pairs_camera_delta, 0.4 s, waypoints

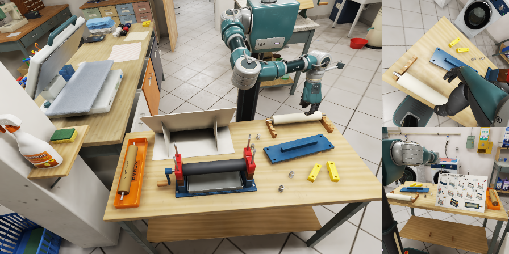R 558 -110 949, 7 35 94, 8 93 -35, 72, tips 15 4 125, 24 90 125, 6 90 125, -10 40 66, -21 39 59. Base. Camera 1630, -10 -70 -71

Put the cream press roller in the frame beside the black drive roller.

position x=+11 y=+47 z=+84 grip=-1 thumb thumb_x=+0 thumb_y=+1 thumb_z=+0 index index_x=+0 index_y=+0 index_z=+0 middle middle_x=+0 middle_y=+0 middle_z=+0 little little_x=+0 little_y=+0 little_z=+0 | base forward=+0 left=+0 turn_left=+0.0
